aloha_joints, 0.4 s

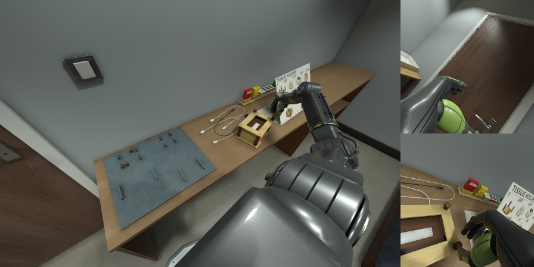R joints -14 63 48 62 58 -66 -11, 300 -784 149, 1 0 -100, 80 -60 1, 25, tips 15 27 124, 24 67 126, 6 67 125, -10 41 64, -21 39 59. L joints -47 11 74 143 108 -25 31, 254 436 388, 90 -44 0, -42 -85 -33, 96, tips 15 12 123, 21 -106 124, 4 -106 125, -13 -107 122, -28 -104 102. Torso joints 422. Base. Head -40 45. Camera 80 -54 634, 54 -45 -71, -64 -77 0
[-0.827, 0.193, 1.292, 2.490, 1.883, -0.438, 0.549, 1.00, 0.015, 0.012, 0.123, 0.021, -0.106, 0.124, 0.004, -0.106, 0.125, -0.013, -0.107, 0.122, -0.028, -0.104, 0.102, -0.243, 1.105, 0.834, 1.079, 1.016, -1.145, -0.193, 0.26, 0.015, 0.027, 0.124, 0.024, 0.067, 0.126, 0.006, 0.067, 0.125, -0.010, 0.041, 0.064, -0.021, 0.039, 0.059, 0.422, 0.000, 0.000, 0.000, -0.699, 0.792]

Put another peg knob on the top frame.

[-0.827, 0.193, 1.292, 2.489, 1.883, -0.438, 0.548, 1.00, 0.015, 0.012, 0.123, 0.021, -0.106, 0.124, 0.004, -0.106, 0.125, -0.013, -0.107, 0.122, -0.028, -0.104, 0.102, -0.266, 1.072, 0.852, 1.160, 0.990, -1.153, -0.148, 0.28, 0.015, 0.027, 0.124, 0.024, 0.068, 0.126, 0.006, 0.068, 0.125, -0.010, 0.040, 0.066, -0.021, 0.039, 0.059, 0.422, 0.000, 0.000, 0.000, -0.697, 0.792]
